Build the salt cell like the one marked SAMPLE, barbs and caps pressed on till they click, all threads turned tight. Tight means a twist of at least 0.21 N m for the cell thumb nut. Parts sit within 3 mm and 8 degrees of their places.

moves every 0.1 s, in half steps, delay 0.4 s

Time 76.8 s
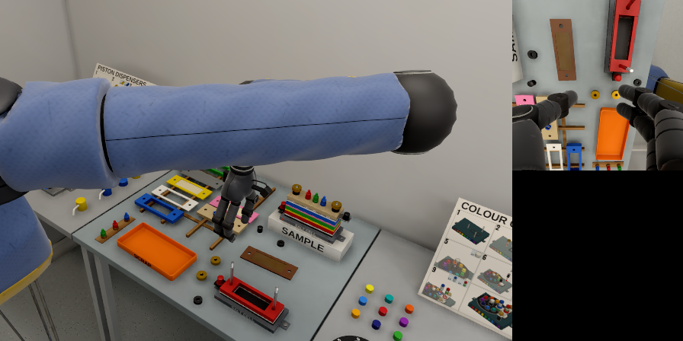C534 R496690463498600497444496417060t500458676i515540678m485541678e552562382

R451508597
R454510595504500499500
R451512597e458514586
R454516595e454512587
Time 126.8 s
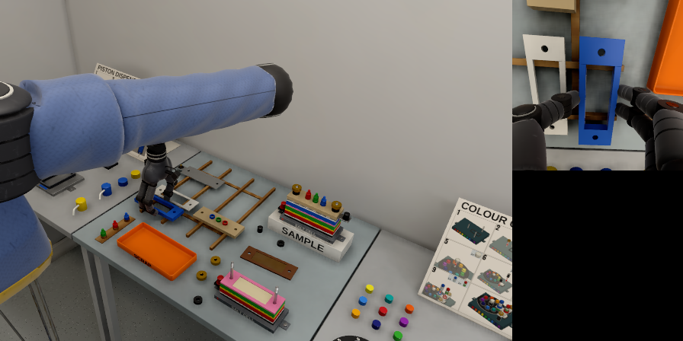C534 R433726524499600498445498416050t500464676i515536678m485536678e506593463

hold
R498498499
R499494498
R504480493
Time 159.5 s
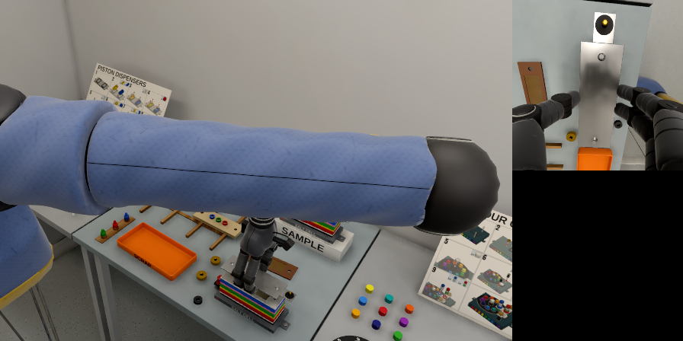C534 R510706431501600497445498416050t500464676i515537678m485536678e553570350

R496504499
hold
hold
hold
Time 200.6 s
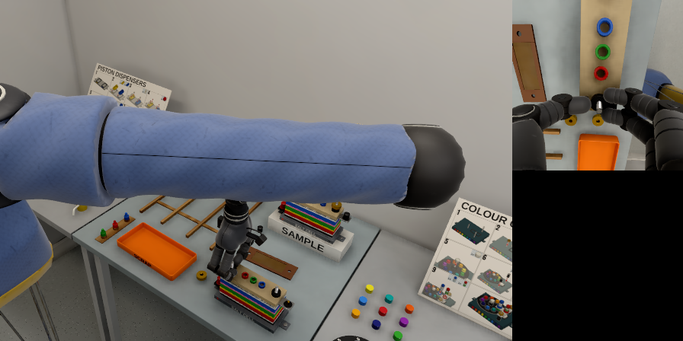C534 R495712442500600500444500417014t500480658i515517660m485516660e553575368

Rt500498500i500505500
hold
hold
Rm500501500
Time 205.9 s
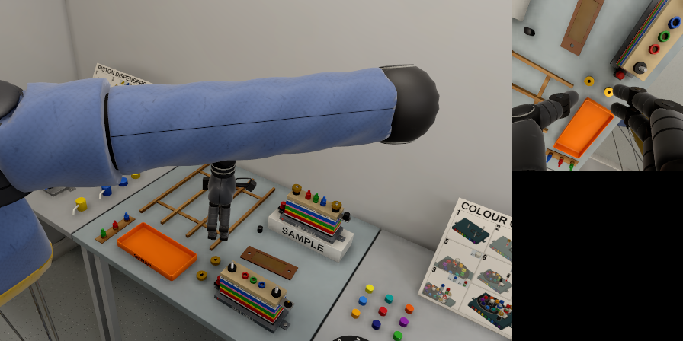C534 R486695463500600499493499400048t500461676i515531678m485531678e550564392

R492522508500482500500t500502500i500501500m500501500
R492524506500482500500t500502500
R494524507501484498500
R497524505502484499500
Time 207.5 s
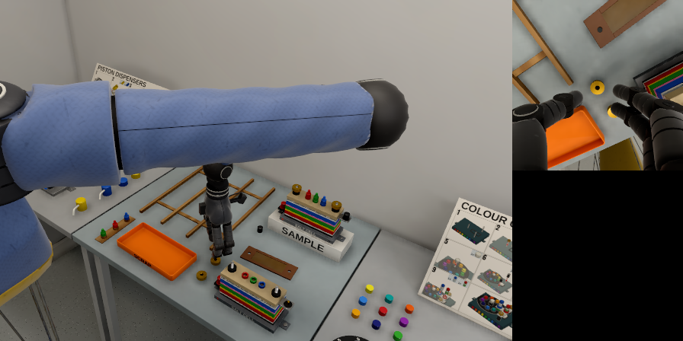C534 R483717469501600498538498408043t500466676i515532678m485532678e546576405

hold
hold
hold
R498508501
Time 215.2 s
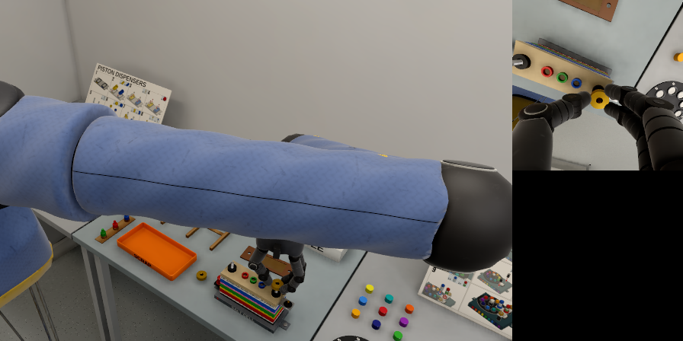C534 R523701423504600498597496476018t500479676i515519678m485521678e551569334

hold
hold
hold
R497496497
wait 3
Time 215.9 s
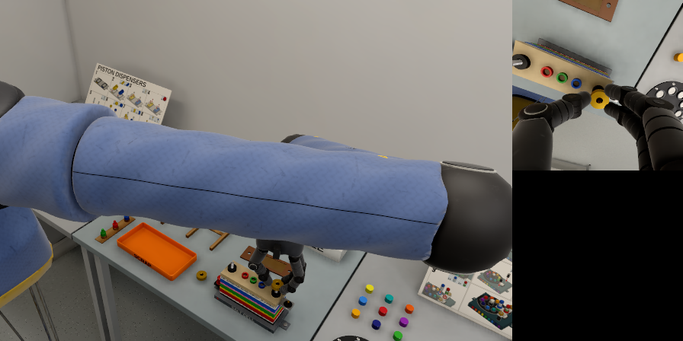C534 R523701423504600498597496476018t500479676i515519678m485521678e551569334

R498502501t500511496
R498508501m500490497
R496510499
R496506499
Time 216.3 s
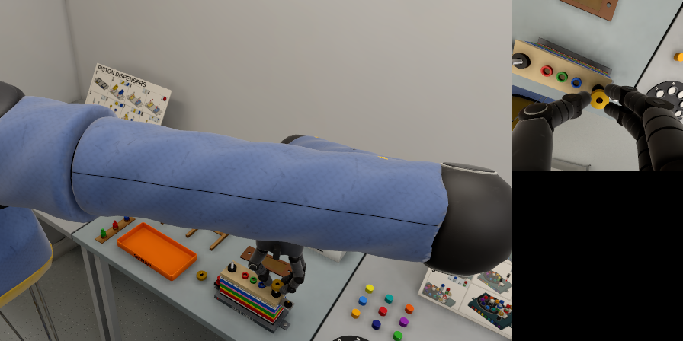C534 R523701423504600498597496476018t500479676i515519678m485521678e551569334

R496502499
R496498499501504498500
R498498499500526500500
R498498501500552500500
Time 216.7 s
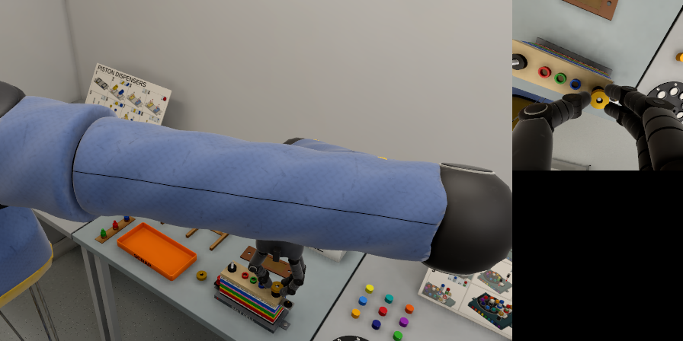C534 R523704423504600498597496476018t500479676i515519678m485521678e551570335

R499498502500576500500e500500506
R500498500500590500500
R500496500500596500500
R500496500498598499500
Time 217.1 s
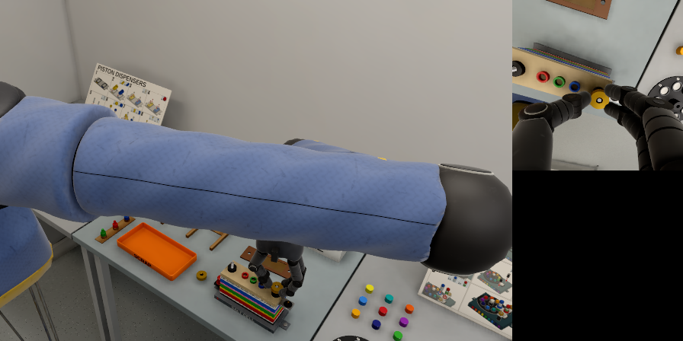C534 R523704423504600498593496463018t500479676i515519678m485521678e551570335

R500498500498600499500
R501498498500602500500e498504491
R501496498500602500500
R501496498500604500500
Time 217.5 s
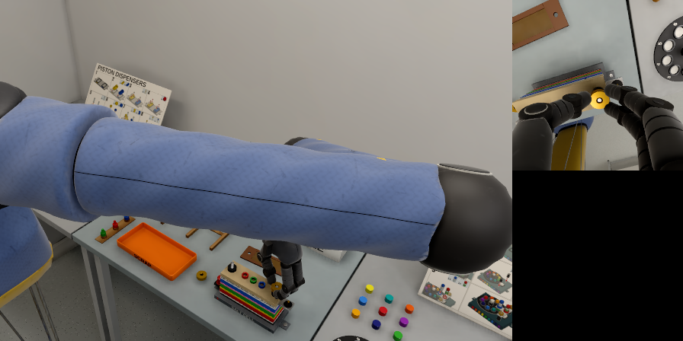C534 R523704423501600496551496414018t500479676i515519678m485521678e551571336

R499496496500604500500e497506481
R499496496500602500500
R499496498500604500500
R497496497500600500500e496504478
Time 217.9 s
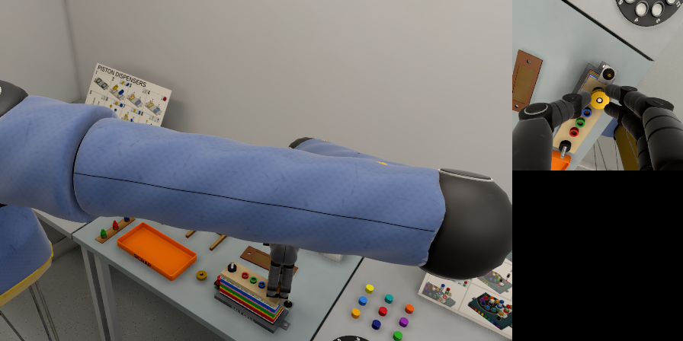C534 R524704423498600495478495403018t500479676i515519678m485521678e551572335

R497496497500600500500
R497496497500598500500
R495496497500598500500
R495496497500598500500e496502478
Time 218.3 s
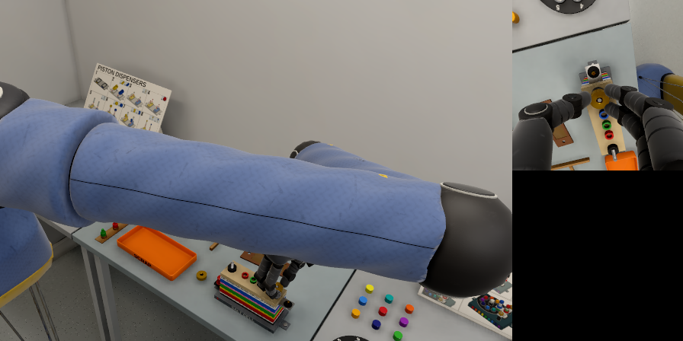C534 R524704423495600498417495445018t500479676i515519678m485521678e550573330

R495496497500596500500
R494496498500596500500
R494496498499596502500
R494496498499594502500e497504489
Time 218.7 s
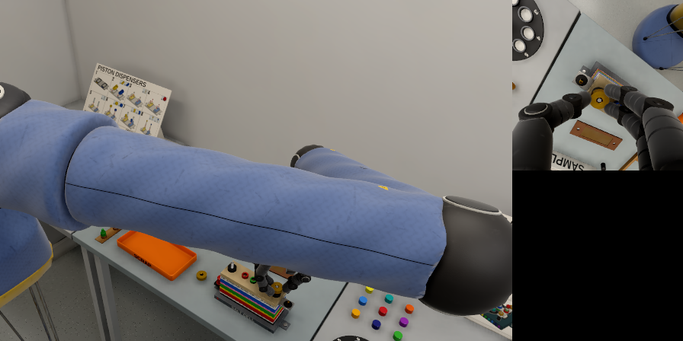C534 R524704422496600502401495514018t500479676i515519678m485521678e549574326

R494496498500594500500
R494496500500592500500
R494496500500592500500e500500500
R494496500500592500500
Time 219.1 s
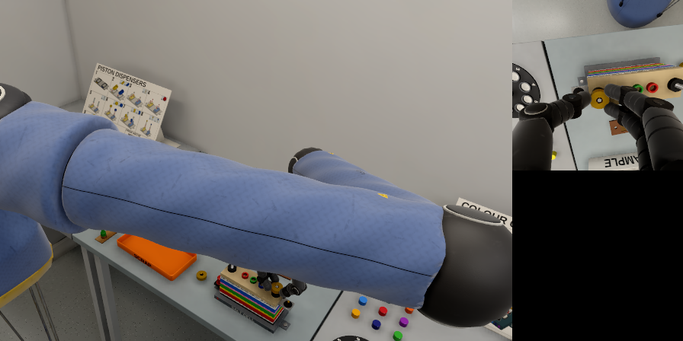C534 R524704421497600504435495576018t500479676i515519678m485521678e548575323

R493496502500590500500
R493496502500592500500
R496496501500592500500e502500507
R496496501500590500500
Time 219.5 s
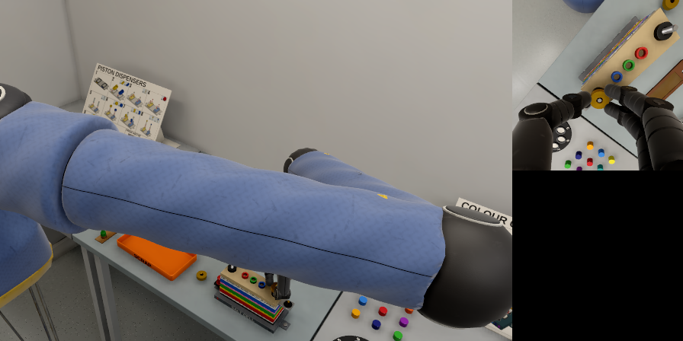C534 R523704422501600505497495600018t500479676i515519678m485521678e548576323

R495496503500580500500
R496496501500566500500t500509497i500494498m500492497
R498498499499542504500t500503499i500498499m500497499
R500500500498514506500t500499500i500501500m500501500
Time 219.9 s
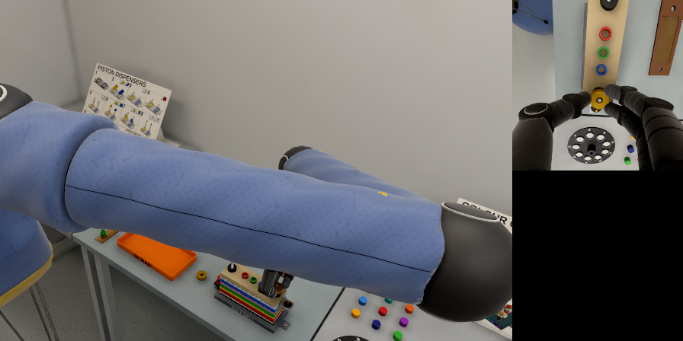C534 R523704422504600503560495580018t500479676i515519678m485521678e549576325

R501500498499480504500t500498500i500502500m500502500e499494498
R499500498499450502500t500497500i500504500m500503500
R499498498500426500500m500503500
R499498498500412500500
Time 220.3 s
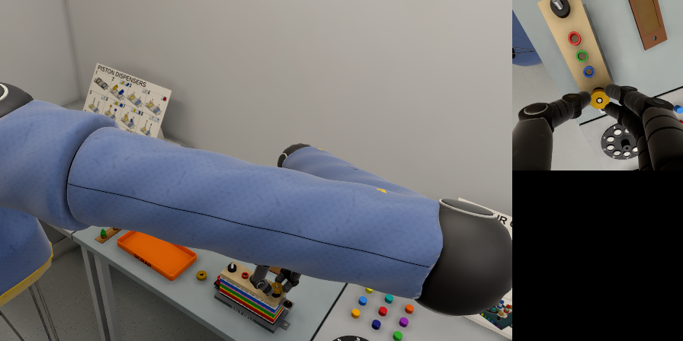C534 R523704422503600501587497550019t500478676i515519678m485521678e550577327

R499498498500408500500t500499500i500502500
R500496500501406498500t500499500e499494496
R500496500501404498500t500499500
R499496502500404500500i500501500
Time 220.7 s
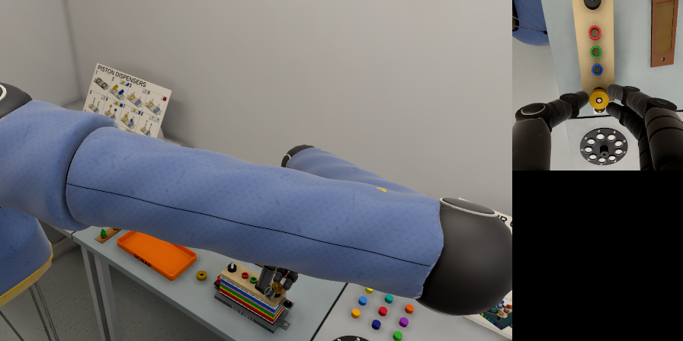C534 R523704422501600502560498580026t500475676i515523678m485524678e549576327

R498498499500404500500
R498498499500406500500e501496498
R498496499500404500500
R499496502501404498500
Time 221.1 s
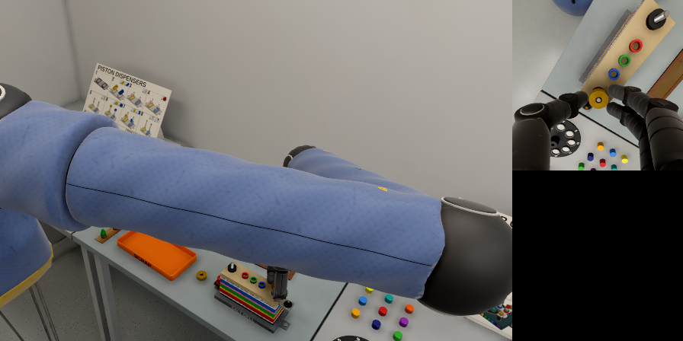C534 R523704422500600502494498600028t500474676i515524678m485525678e549575326

R498496501501404498500e502494501
R498496501500404500500
R498496501500404500500
R498498501500402500500
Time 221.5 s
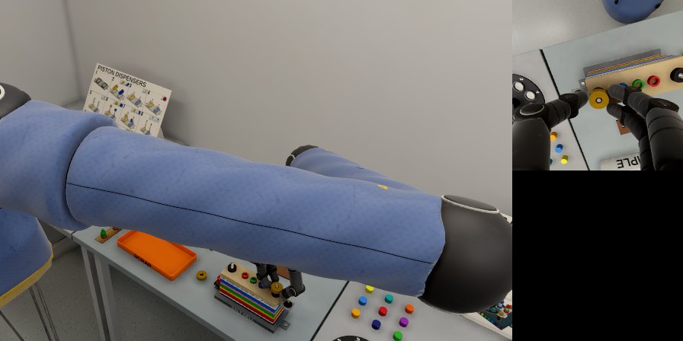C534 R524704422499600501431498573028t500474676i515525678m485525678e549575327

R498498501500400500500e502496507
R496498501501400498500
R496496501501402498500e502492507
R496496501500400500500
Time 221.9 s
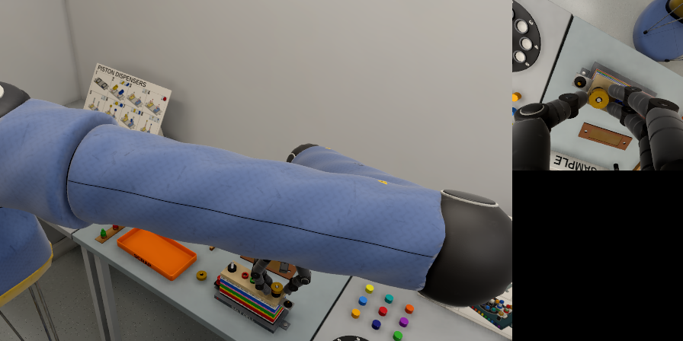C534 R524704422498600500401498510028t500474676i515525678m485525678e550574328

R495496503500400500500
R494498500500402500500e501500504
R496496501500400500500
R496496499500400500500e502496501
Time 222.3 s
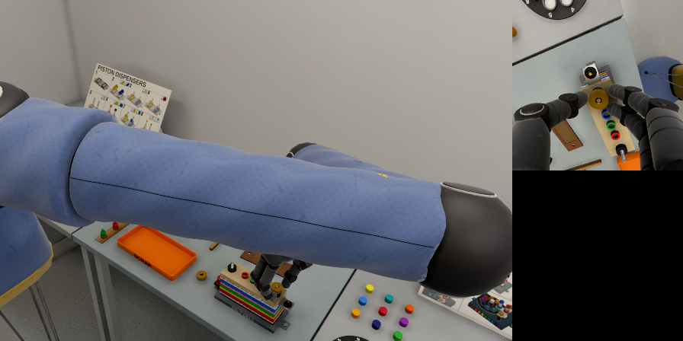C534 R524704423499600499420498440028t500474676i515525678m485525678e550573330

R496496499502400501500
R494496500502400499500e501494498
R494498498501402498500
R494498498500400500500
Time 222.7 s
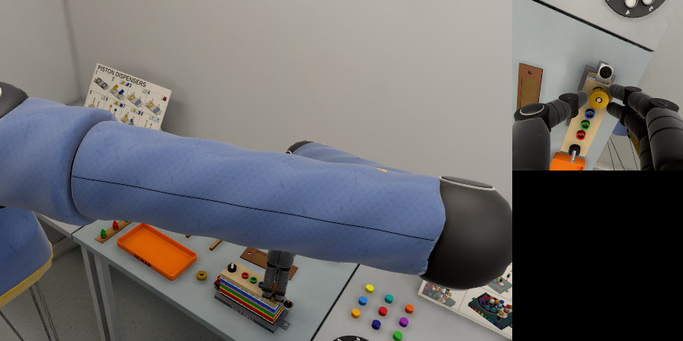C534 R523704423499600498480498402028t500474676i515525678m485525678e551573332

R497498497500404500500e500500494
R497496497500406500500t500501500i500499500m500498500
R497496497500414500500t500505500i500496500m500495500
R497496497500428500500m500495500e499496496
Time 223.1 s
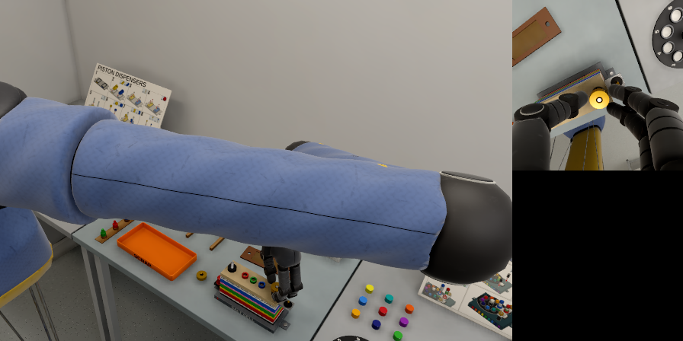C534 R523705423501600499552498414028t500474676i515525678m485525678e551571333

R496498499500454500500i500496500m500496500
R498496501500478500500t500502499i500499500m500499499
Rt500506497i500497498m500496498
Rt500511496i500493497m500492497
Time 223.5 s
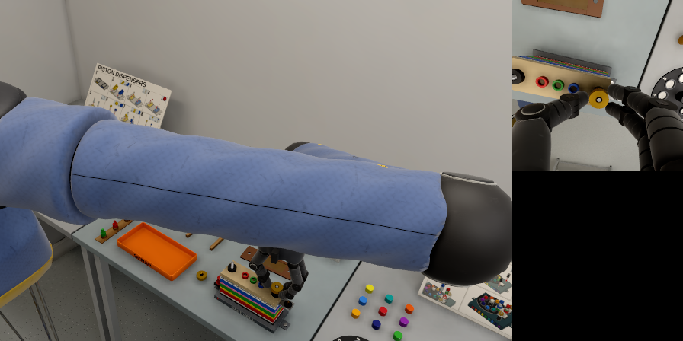C534 R523705422501600499593498464024t500476677i515523678m485522678e551571332

Ri500493497
Rt500512496i500493498m500491497
Ri500493498
R498496499501518498500
R498496501501544498500
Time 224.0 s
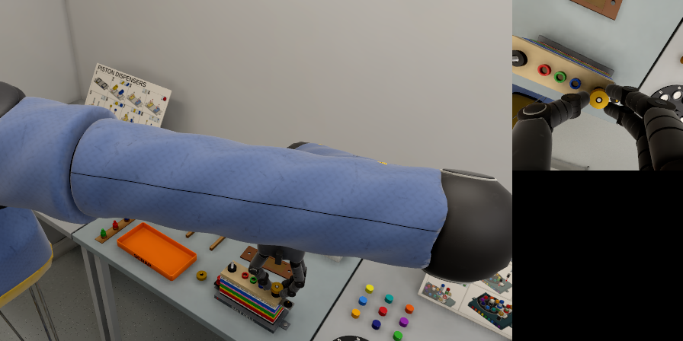C534 R523705423501600499598499479019t500478676i515520677m485520677e551570332

R498498501500568500500
R498498501500586500500
R498496501500594500500
R500496500500598500500e501500498
R500498500500600500500
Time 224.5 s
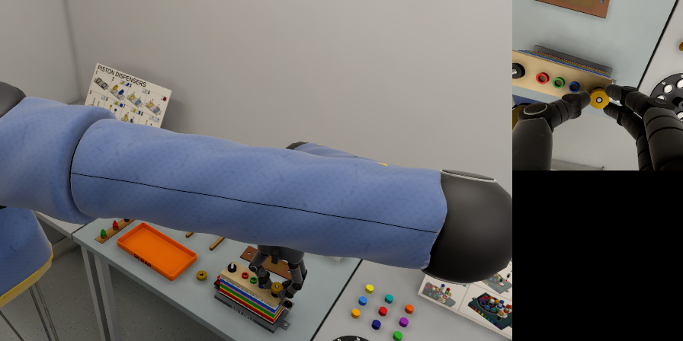C534 R523705423502600499591498459019t500479676i515520677m485520677e551571332

R498498499500598500500
R498496499500600500500e500504492
R501496498500598500500
R499498498500600500500
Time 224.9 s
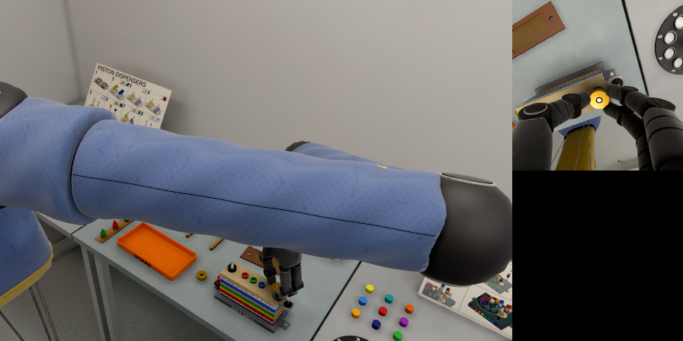C534 R523705423500600498543498410019t500479676i515520677m485520677e551572333

R499498498498600499500e500506494
R499496498498600499500
R499496498500600500500
R497498497500600500500e498504485
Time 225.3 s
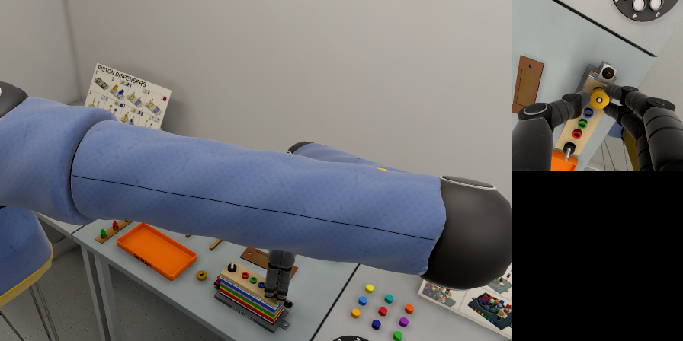C534 R523705423499600499472498404018t500479676i515520677m485520677e551572332

R497496497500600500500
R497496497500600500500
R495498497500600500500e497504487
R495498497500600500500
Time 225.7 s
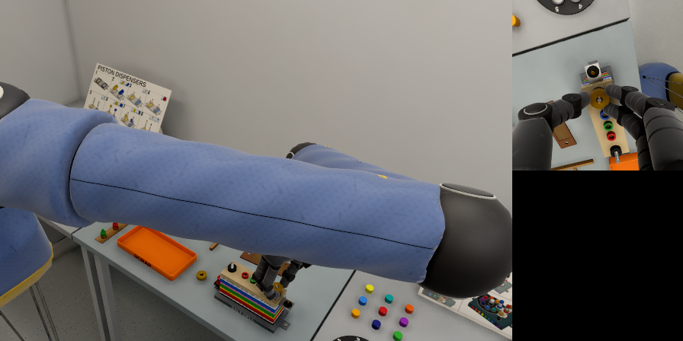C534 R524705423498600499415498448018t500479676i515520677m485520677e550574330

R495496497500596500500
R495496497500594500500
R494498498499596502500
R494498498499596502500e499500498
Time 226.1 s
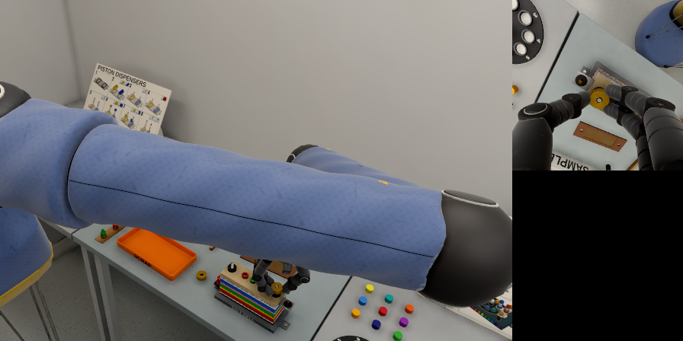C534 R524705422499600501402498519018t500479676i515520677m485519677e550574328

R494496498500594500500
R492496500500594500500
R494498500500594500500e500500500
R494498500500596500500
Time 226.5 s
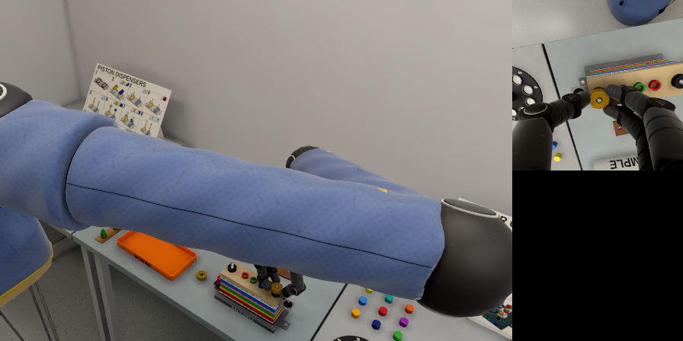C534 R524705422499600502438498579018t500479676i515520677m485519677e549576326

R494496500500596500500
R494498500500596500500
R493498502500594500500e501500502
R493496502500588500500
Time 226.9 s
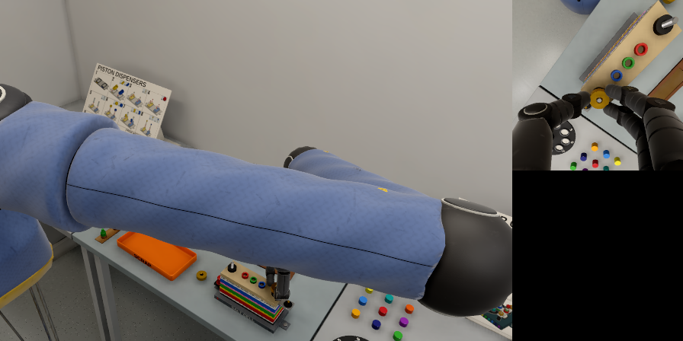C534 R523705422500600502503498600018t500479676i515520677m485519677e549575326

R495498503500576500500
R495498503500552500500t500506498i500496499m500496499
R496496501500526500500t500499500i500499500m500499500
R496496501500494500500t500498500i500502500m500501500
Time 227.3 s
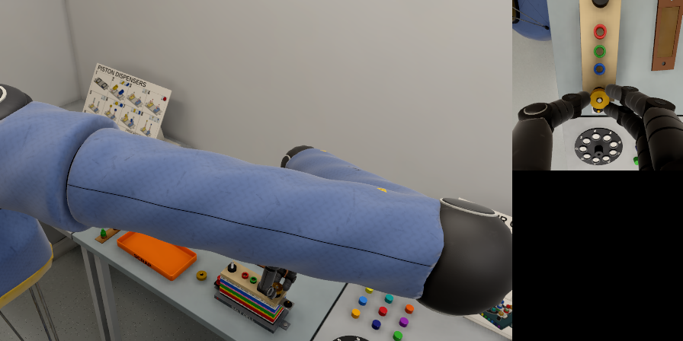C534 R523705422502600501567498574018t500479676i515520677m485520677e549576327

R498498499500462500500t500497500i500503500m500502500
R498498499500436500500m500502500
R498496499500416500500e499496489
R499496498500406500500
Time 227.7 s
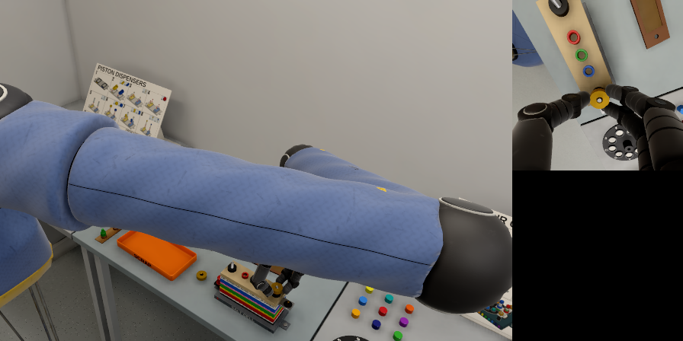C534 R523705422502600501587498550020t500478676i515521677m485521678e550577328

R499498498500406500500
R498498499500406500500m500501500e500496492
R500496500500404500500t500499500
R500496500500404500500
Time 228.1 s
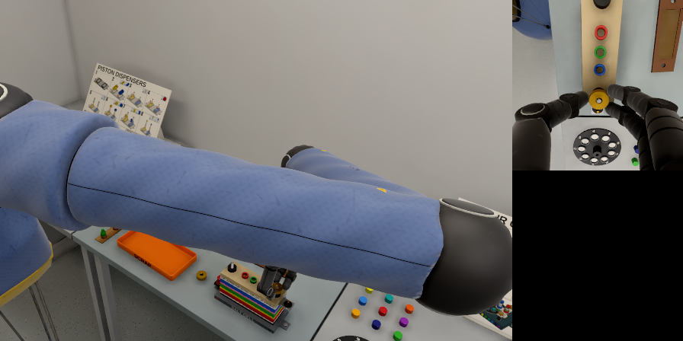C534 R523705422501600501551498586025t500475676i515523677m485523678e550576327

R500498500500406500500i500501500m500501500e501494496
R498498501502406501500
R498496501500404500500m500501500
R498496499501406498500t500499500
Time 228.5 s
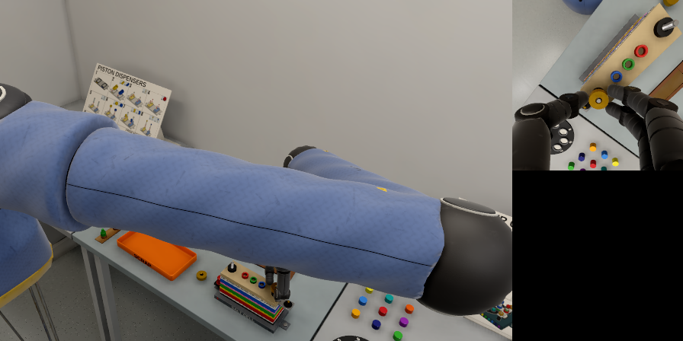C534 R523705422500600501484499599026t500475676i515523677m485523678e549576326

R499496502501404498500e501496504
R498496501500404500500
R497496503500402500500
R496498501500400500500e502494507
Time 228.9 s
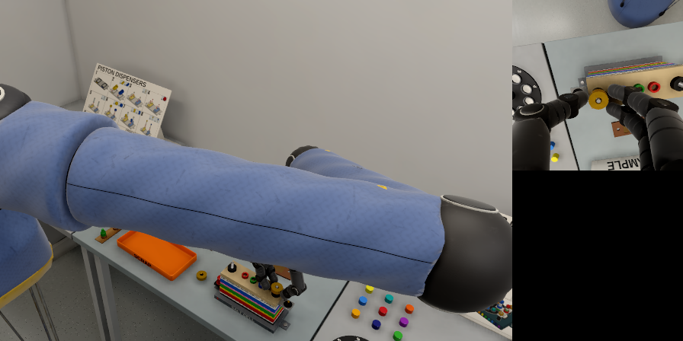C534 R524705422498600501423498564027t500474676i515524677m485524678e550575327

R496498501501400498500
R498496501501402498500
R496496501500400500500e503496505
R496496501500402500500
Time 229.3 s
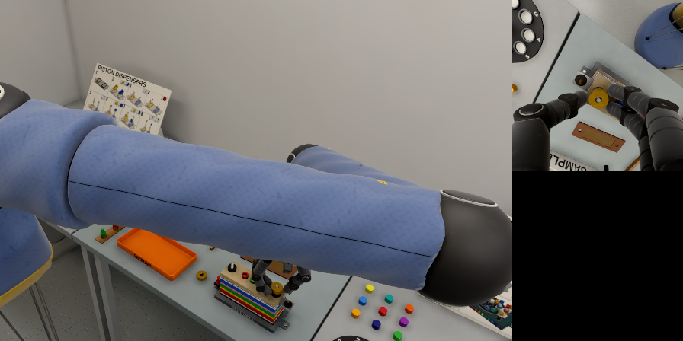C534 R524705423498600500400498498028t500473676i515524677m485525678e550575328

R496498501500402500500
R496496501500402500500e504496501
R496496501500400500500
R496496501502400499500
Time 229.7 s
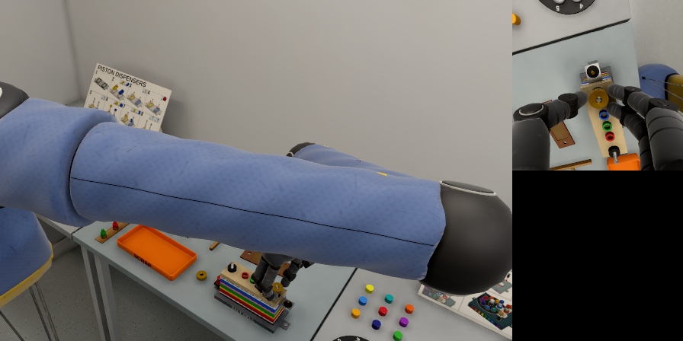C534 R524705423499600499427498432028t500473676i515524677m485525678e550573331

R494498498502400499500e503496497
R494498498500400500500
R494496498500400500500
R497498497500402500500e500500494
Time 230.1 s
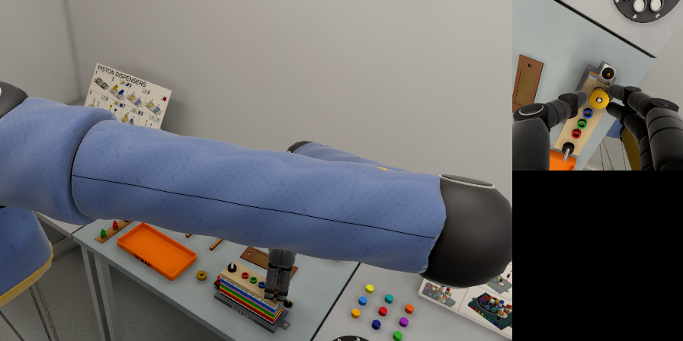C534 R523705423500600498491498400028t500473676i515524677m485525678e551572333

R497498497500404500500
R496496499500410500500t500504500i500496500m500495500
R497496497500422500500e499496496
R497496497501442498500t500504500
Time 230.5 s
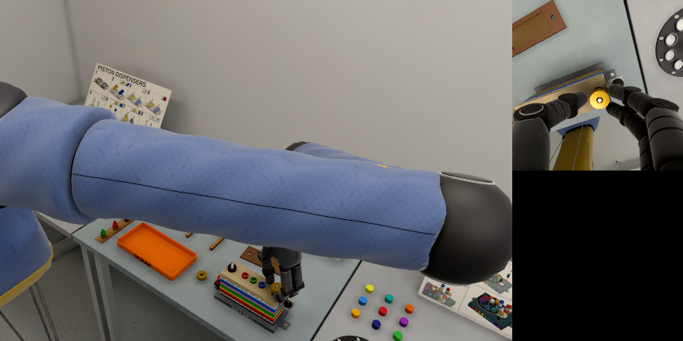C534 R523705423501600499561498420028t500473676i515524677m485525678e551572333

R496496499501468498500t500501500i500501500m500499500
R496498499500490500500t500505498i500497499m500497499
Rt500510496i500493497m500493497
Rt500511496i500491497m500492497
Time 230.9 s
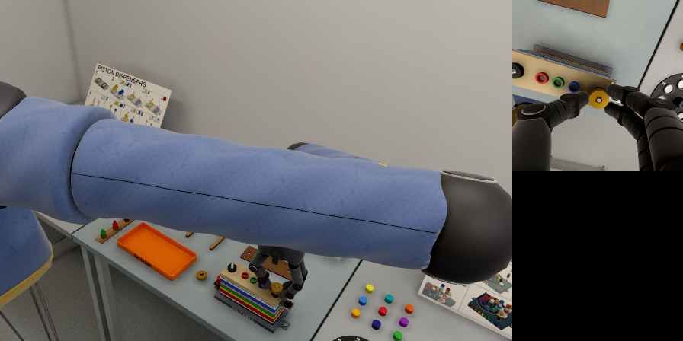C534 R523705423502600499595498470022t500476676i515522678m485521678e551571332

Rt500511496i500491497m500491497
Ri500492498
R498496499500510500500
R498496501500534500500
R497496503500558500500
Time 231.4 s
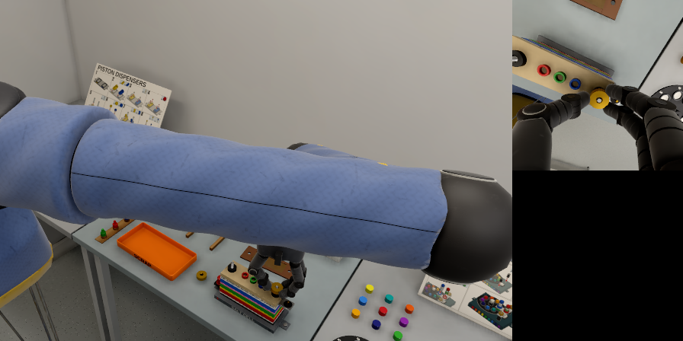C534 R523705423502600499598498479019t500478676i515521677m485519677e551570332

R497496503500578500500e499502502
R498496501500592500500
R498496501500598500500
R498496501500598500500e501504498
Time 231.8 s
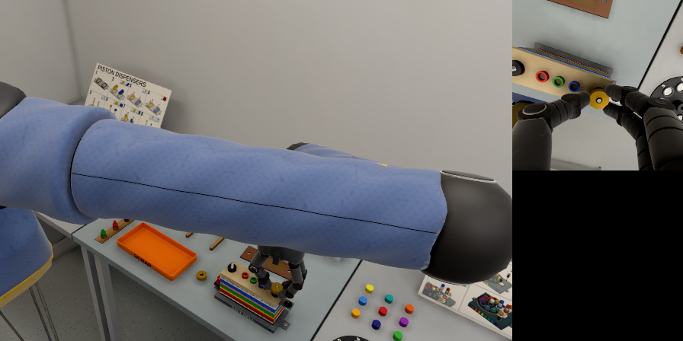C534 R523705423502600499593498463019t500478676i515520677m485519677e551571332

R499496502500598500500
R499496502500600500500
R498496499500600500500e498506491
R498496499500600500500
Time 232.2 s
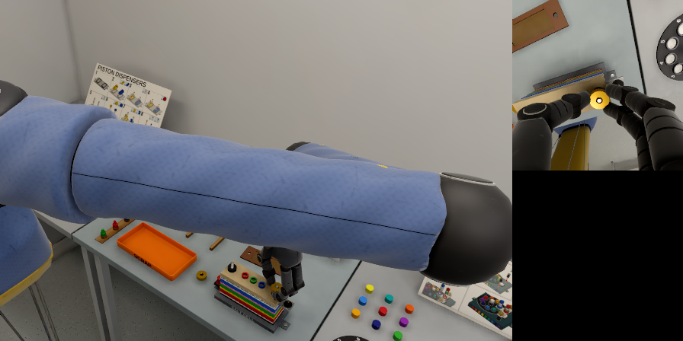C534 R523705423501600498549498413019t500478676i515520677m485519677e551572333

R498496499500600500500
R498496499500600500500e499504489
R498496499500600500500
R496496499500600500500
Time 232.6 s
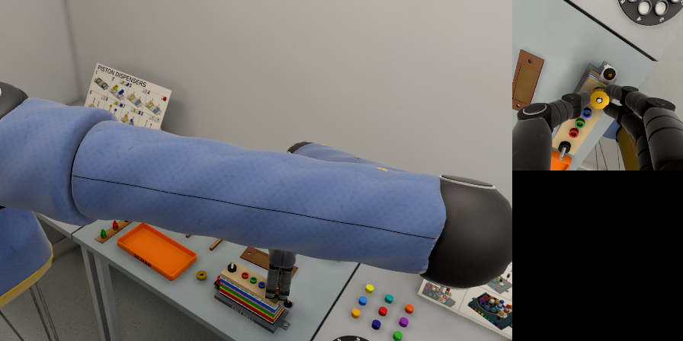C534 R523705423499600498479498402019t500479676i515520677m485520678e551572332

R496496499500600500500e497506489
R497496497500600500500
R496498499500600500500
R496496499500600500500e497506489
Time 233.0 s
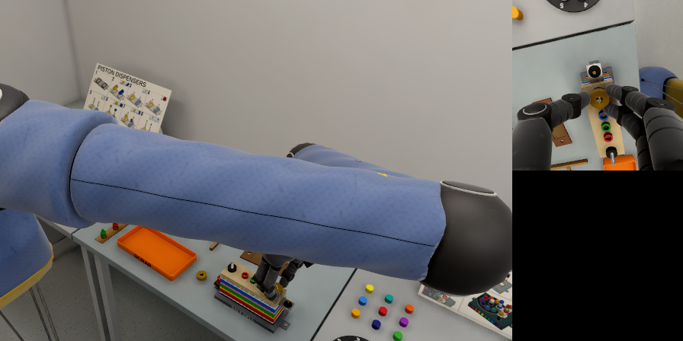C534 R524705423498600499418498442019t500478676i515520677m485519678e550573331

R496496499500598500500
R494498498500596500500
R494496498500596500500e498502491
R494496498500598500500
